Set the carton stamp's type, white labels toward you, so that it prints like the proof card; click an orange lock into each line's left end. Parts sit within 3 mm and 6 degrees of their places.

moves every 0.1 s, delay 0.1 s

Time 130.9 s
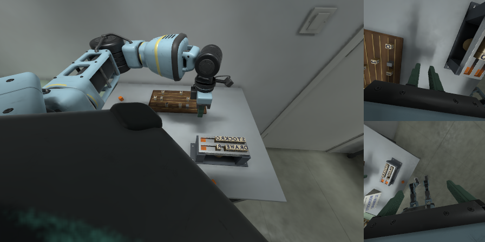C552 R578521244500600500565500424110e604501181 L517592339500600500494500400022e441540351 E550551

L479517552
L483517541e486502497
L489516529e492501498
L494514517e496502499
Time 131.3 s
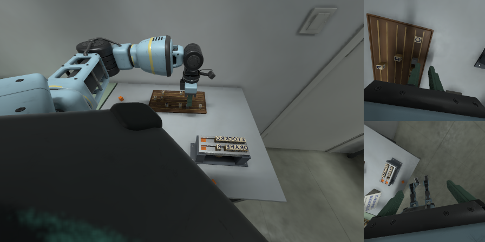C552 R578521244500600500565500424110e604501181 L508600361500600500494500400022e431542350 E550551

L497513508e499503500
L499509503
L499505501
hold
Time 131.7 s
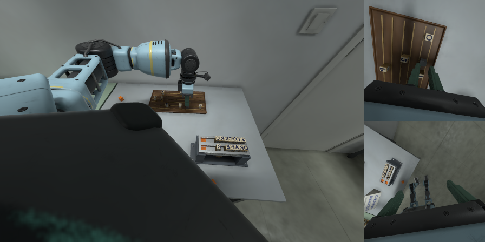C552 R578521244500600500565500424110e604501181 L506605366500600500494500400022e430543349 E550551

hold
hold
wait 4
L501506502500499500504
L501512503
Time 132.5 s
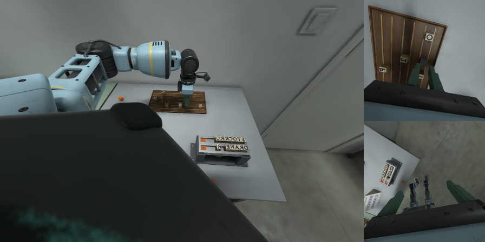C552 R578521244500600500565500424110e604501181 L506605366500600500494500400022e430543349 E550551

L501515502
L500513501
L500508500
hold
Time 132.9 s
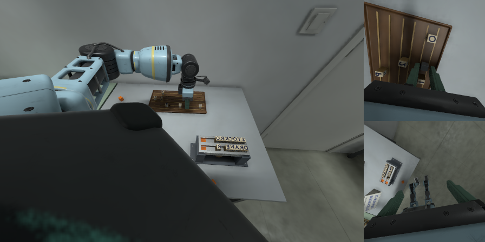C552 R578521244500600500565500424110e604501181 L506611367500600500495500400026e431545349 E550551

hold
hold
L500500500500500500474
hold
hold
